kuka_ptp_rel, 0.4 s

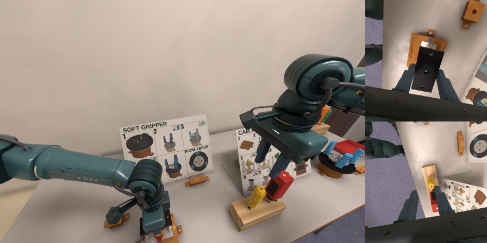R joints 114 68 -87 133 -66 101 -31, 302 -244 338, 1 0 -100, 99 16 1, 34. L joints 87 23 -103 123 -100 80 20, 306 42 134, 0 1 -100, 99 16 0, 43. Torso joints 496. Base. Head -8 32. Camera 118 -13 596, 84 -12 -53, -14 -99 0

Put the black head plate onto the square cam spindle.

L: PTP_REL {A1 -1.59, A2 -0.34, A3 -1.43, A4 -0.92, A5 -2.22, A6 -1.04, A7 -0.02}
L: GRIP(35.5)
